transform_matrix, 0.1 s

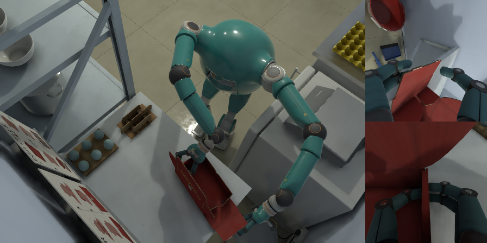R 660 77 26, 70 -33 -63, -41 -91 2, 4, tips 0 -12 129, 12 10 130, -12 9 130. L 748 430 33, 70 -32 -64, 65 -10 76, 51, tips 0 35 132, 12 -33 134, -12 -34 133. Base. Camera 1053 287 1376, -40 -21 -89, -53 84 4
right matrix: 0.582 -0.411 0.702 0.660 -0.248 -0.912 -0.327 0.077 0.775 0.016 -0.632 0.026; gripper: 0.004; thumb: 0.000 -0.012 0.129; index: 0.012 0.010 0.130; middle: -0.012 0.009 0.130
left matrix: 0.302 0.646 0.701 0.748 0.944 -0.097 -0.317 0.430 -0.136 0.757 -0.639 0.033; gripper: 0.051; thumb: 0.000 0.035 0.132; index: 0.012 -0.033 0.134; middle: -0.012 -0.034 0.133
base: 0.000 0.000 0.000

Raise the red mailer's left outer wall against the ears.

right matrix: 0.581 -0.409 0.704 0.660 -0.244 -0.912 -0.329 0.077 0.777 0.019 -0.630 0.026; gripper: 0.000; thumb: 0.000 -0.003 0.122; index: 0.012 0.002 0.126; middle: -0.012 0.000 0.125
left matrix: 0.301 0.646 0.702 0.746 0.944 -0.098 -0.315 0.433 -0.135 0.757 -0.639 0.009; gripper: 0.052; thumb: 0.000 0.035 0.133; index: 0.012 -0.034 0.134
